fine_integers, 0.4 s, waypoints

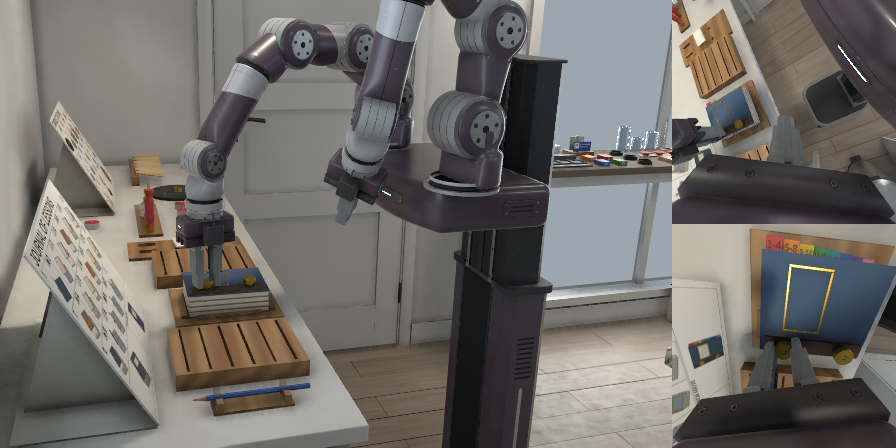R 481 24 942, 1 0 -100, -96 -27 -1, 22. L 242 98 1072, 3 -53 -85, -77 54 -36, 0. Base. Camera 645 1284 1426, -30 -91 -28, -95 30 3
48083,2370,94203,-24994,18962,-54,2216,24215,9772,107221,12088,-25673,7465,0,0,0,0

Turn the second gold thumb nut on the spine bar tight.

48055,2329,94207,-14565,27791,-10,768,24211,9757,107223,12088,-25690,7479,25,-3,-3,-1
